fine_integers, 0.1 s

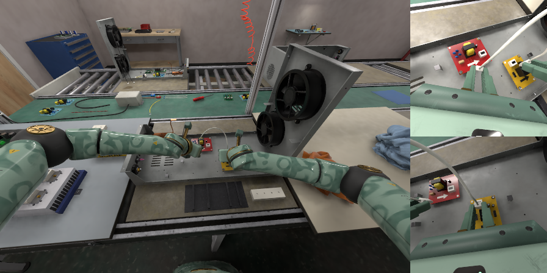R 539 -121 874, 68 3 -73, 4 -100 -1, 15. L 572 15 880, 57 -39 -72, -56 -83 1, 15. Base. Head -2 45. Camera 147 -3 1378, 71 -2 -71, -3 -100 0
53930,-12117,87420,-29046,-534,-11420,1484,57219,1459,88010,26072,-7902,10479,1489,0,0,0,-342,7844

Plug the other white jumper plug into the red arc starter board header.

55489,-11873,86560,-29017,-550,-11430,0,57238,1468,87996,26065,-7900,10474,0,-1,-23,-2,-345,7844
